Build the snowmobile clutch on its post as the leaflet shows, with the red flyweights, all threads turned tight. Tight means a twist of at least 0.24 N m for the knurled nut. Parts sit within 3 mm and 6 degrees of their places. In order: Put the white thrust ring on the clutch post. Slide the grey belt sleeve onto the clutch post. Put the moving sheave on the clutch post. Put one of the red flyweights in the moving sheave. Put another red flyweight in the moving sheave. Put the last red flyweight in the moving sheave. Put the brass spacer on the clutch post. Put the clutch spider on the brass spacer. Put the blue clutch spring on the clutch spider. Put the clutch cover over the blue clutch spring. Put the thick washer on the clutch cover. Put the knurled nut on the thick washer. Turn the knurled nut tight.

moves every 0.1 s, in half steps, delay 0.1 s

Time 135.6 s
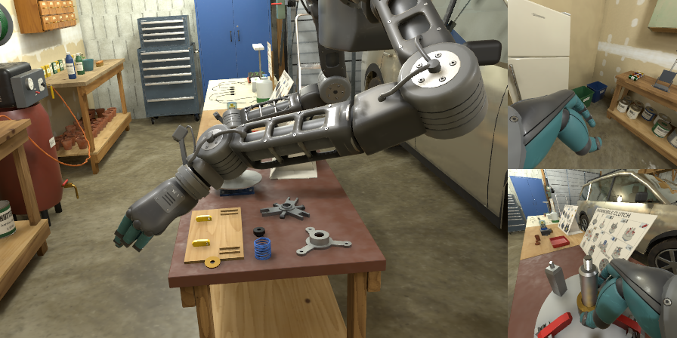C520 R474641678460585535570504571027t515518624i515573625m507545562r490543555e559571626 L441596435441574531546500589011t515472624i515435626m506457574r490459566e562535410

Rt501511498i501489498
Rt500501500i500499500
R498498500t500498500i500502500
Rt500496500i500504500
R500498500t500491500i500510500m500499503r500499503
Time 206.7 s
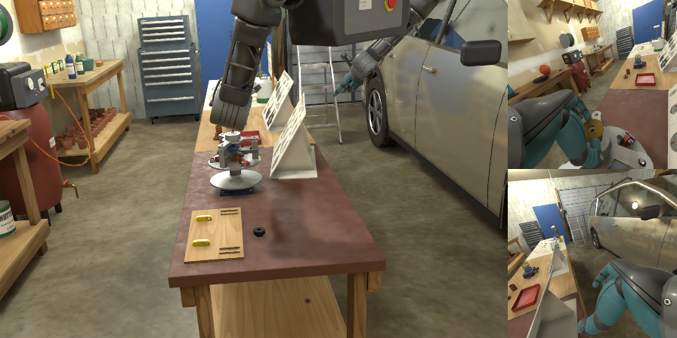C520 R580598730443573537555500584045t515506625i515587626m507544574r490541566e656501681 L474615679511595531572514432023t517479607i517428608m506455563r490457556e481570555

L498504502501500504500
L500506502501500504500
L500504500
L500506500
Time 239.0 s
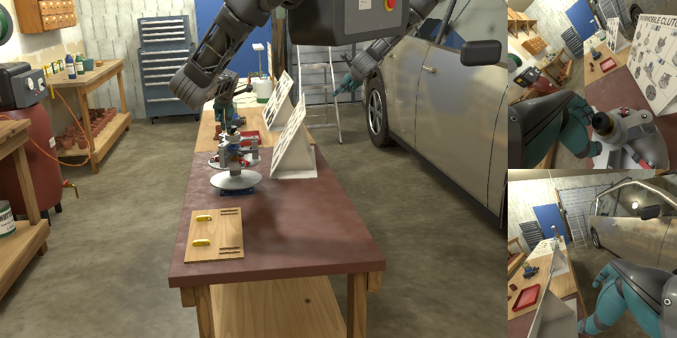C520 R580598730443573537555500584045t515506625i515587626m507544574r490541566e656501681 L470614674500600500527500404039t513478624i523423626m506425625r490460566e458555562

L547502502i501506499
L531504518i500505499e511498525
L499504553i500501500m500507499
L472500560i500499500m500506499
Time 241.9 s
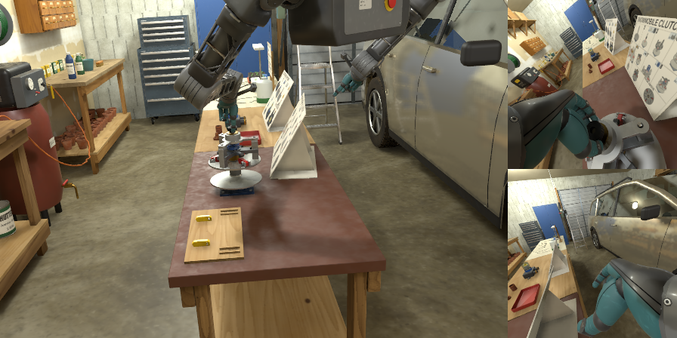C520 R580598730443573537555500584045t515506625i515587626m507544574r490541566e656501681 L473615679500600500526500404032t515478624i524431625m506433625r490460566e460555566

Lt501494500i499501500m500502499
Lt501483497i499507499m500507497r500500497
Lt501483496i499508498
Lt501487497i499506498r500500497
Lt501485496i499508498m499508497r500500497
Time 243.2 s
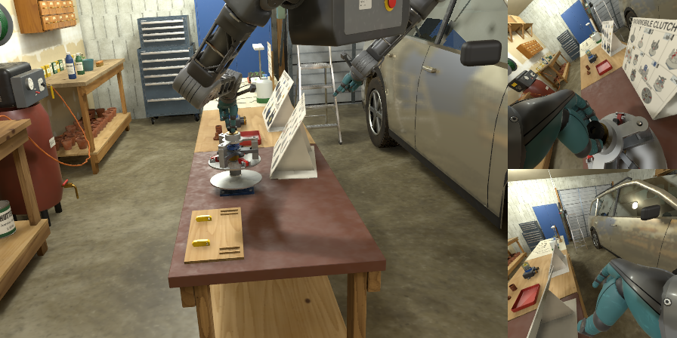C520 R580598730443573537555500584045t515506625i515587626m507544574r490541566e656501681 L473615679499600500520500402028t516476624i524432625m506434625r490458557e459554566

L500500500500538500500i499513497m499512495e471472508
L500500500500538500500t501475492m499513495
L500498500500534500500t501473491i498514496
L500498500500524498500t500472490i498515495m500514494
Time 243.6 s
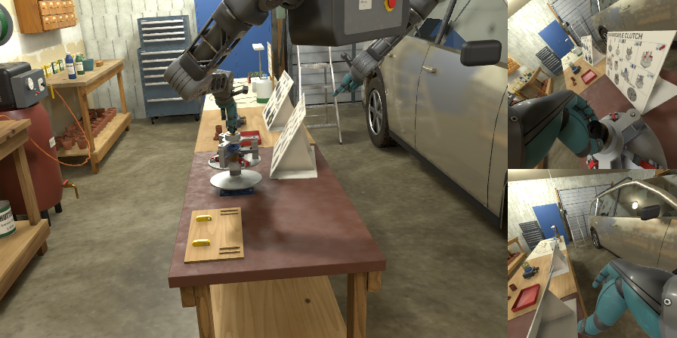C520 R580598730443573537555500584045t515506625i515587626m507544574r490541566e656501681 L473615678499600500493500400027t516476624i524432625m506435625r490457556e453549567

L500500500500516500500
L500498500500514500500
L502498500500512500500
L500500500500496500500
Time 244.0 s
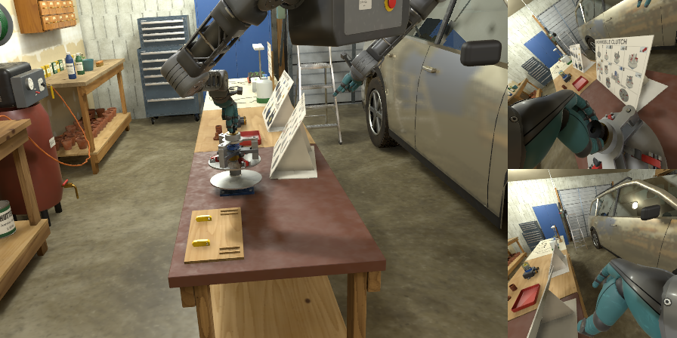C520 R580598730443573537555500584045t515506625i515587626m507544574r490541566e656501681 L473615678499600500479500402027t517475624i524432625m506435625r490457556e452547568

hold
Lt498473491
hold
L500500500500500500500
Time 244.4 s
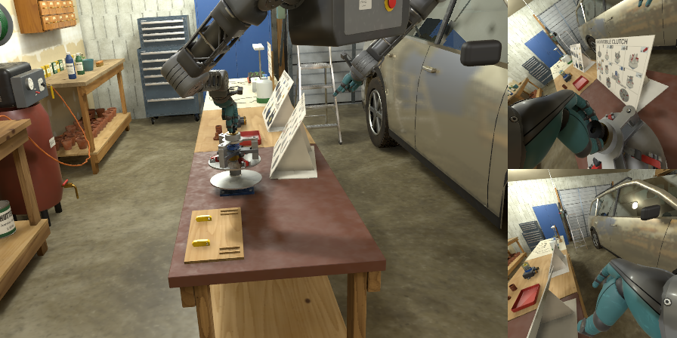C520 R580598730443573537555500584045t515506625i515587626m507544574r490541566e656501681 L473615678499600500481500402027t517475624i524432625m506435625r490457556e452547568

L500500500500506500500
L500500500500516500500
L500500500500524500500
L500500500500528500500
L500500500500530500500
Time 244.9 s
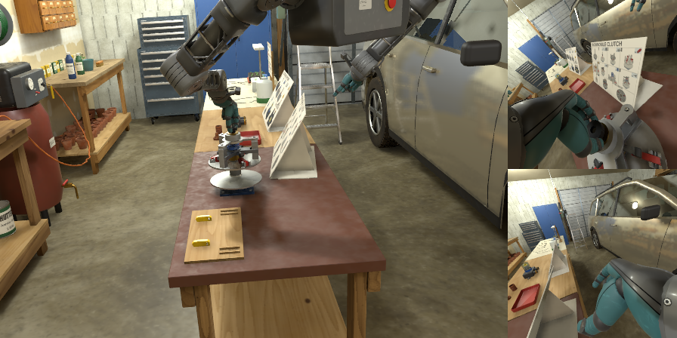C520 R580598730443573537555500584045t515506625i515587626m507544574r490541566e656501681 L473615678499600500472500404027t517475624i524432625m506435625r490457556e451546569

L500500500500530500500t496472491m500513495
L500500500500524500500
hold
hold
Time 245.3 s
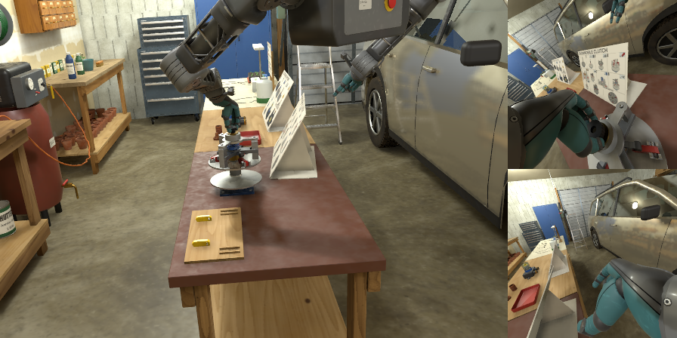C520 R580598730443573537555500584045t515506625i515587626m507544574r490541566e656501681 L473615679499600500455500411027t519475624i524432625m505435625r490457556e451544572

Lt493472490m501512495
hold
L502500498500508500500
L502500498500518500500
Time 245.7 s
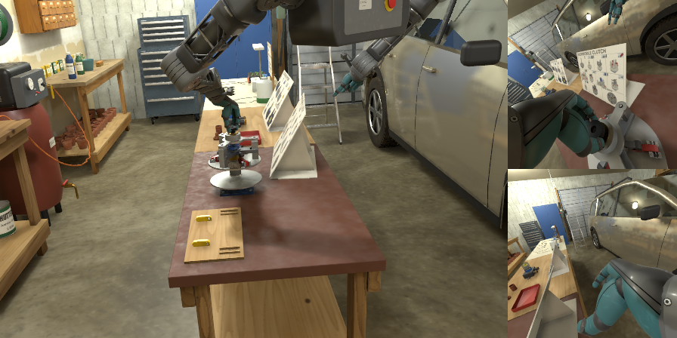C520 R580598730443573537555500584045t515506625i515587626m507544574r490541566e656501681 L473615679499600500454500411027t519475624i524432625m506435625r490457556e451544572

L502500498500520500500
hold
L502500498500506498500t492472490m500512495
hold
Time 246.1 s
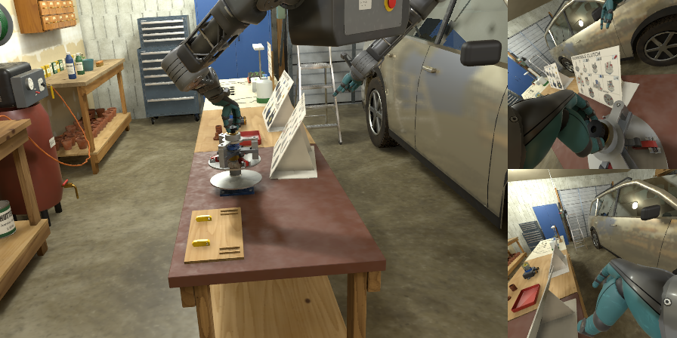C520 R580598731443573537555500584045t515506625i515587626m507544574r490541566e656501681 L473615679499600500446500416027t519475624i524432625m506435625r490457556e452544573

hold
Lt491472490
Lt494486496i499508498m500506498
L502498498t501500500i500501500m500501500
Lt500502500i500498500m500498500
Lt500504500i500496500m500496500
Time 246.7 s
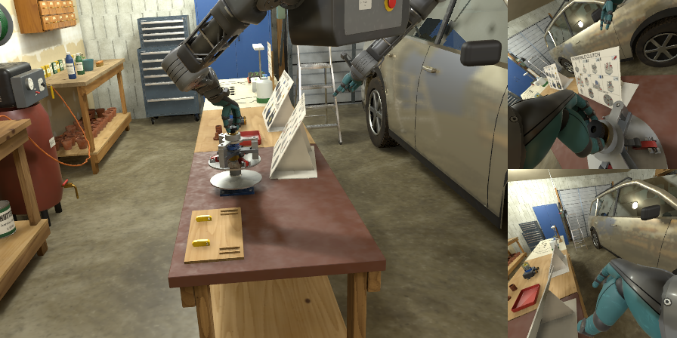C520 R580598730443573537555500584045t515506625i515587626m507544574r490541566e656501681 L473615679500600500445500416029t519476624i524431625m505434626r490457556e452544573

Lt498507500i500492500m501489500r500501502
Lt497506500m501489499r500501505
Lt497503500i500497500m501493499r500502506
Lm500499500r500502506
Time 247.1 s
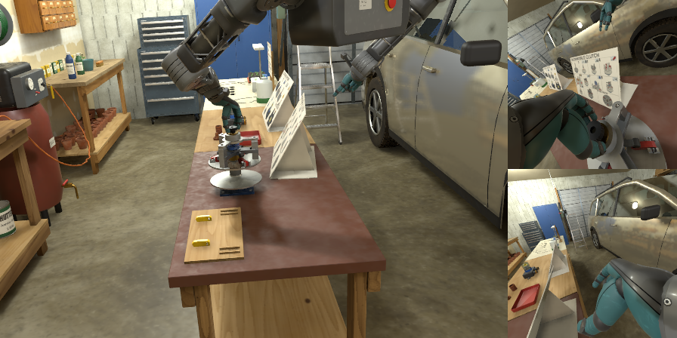C520 R580598730443573537555500584045t515506625i515587626m507544574r490541566e656501681 L473615678500600500445500417044t518483624i524424625m506424625r490458558e452544573

Lr500501505
Lt499499500
Lm500501500
Lt499501500i499499500m500499500
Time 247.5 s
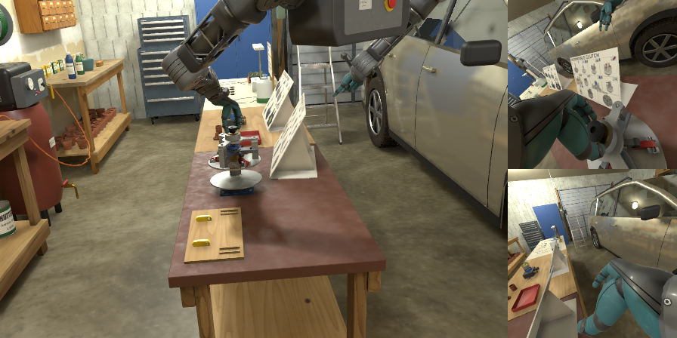C520 R580598730443573537555500584045t515506625i515587626m507544574r490541566e656501681 L473615678500600500445500417045t515483624i524423625m506423625r490460566e452544573

L500498500m500499500
L500484500t500501500
L502462498
L508450483497494494500
L517456459494486487500
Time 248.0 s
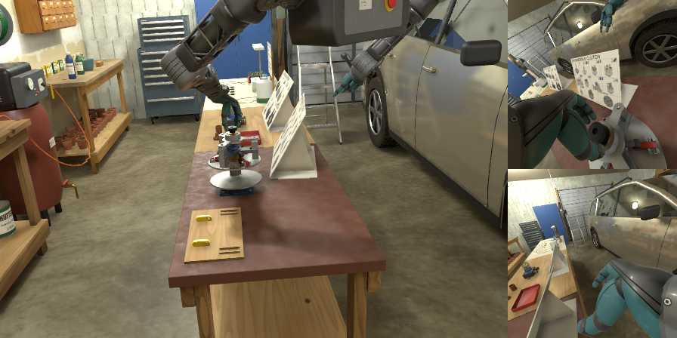C520 R580598730443573537555500584045t515506625i515587626m507544574r490541566e656501681 L473612678500600500445500417047t515484624i523422625m506422625r490460566e450543572

L526466436491480479500e467496434
L532468423492476473500
L533466419492474471500
L535468417490474471500
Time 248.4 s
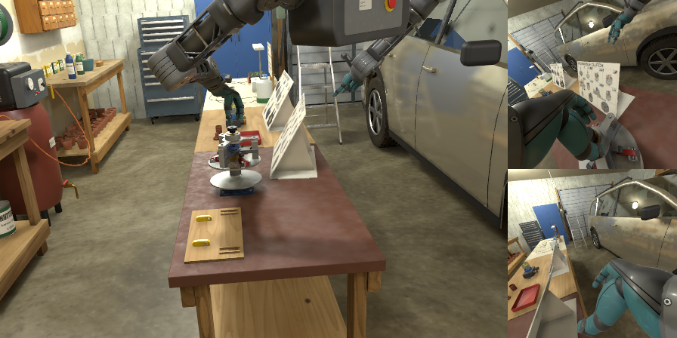C520 R580598730443573537554500584045t515506625i515587626m507544574r490541566e656501681 L479603667513599496456502410047t515484624i523422625m506422625r490460566e444542560

L533468419490476471500
L533468419490476471500
L533470419490474471500
L533470419490474471500
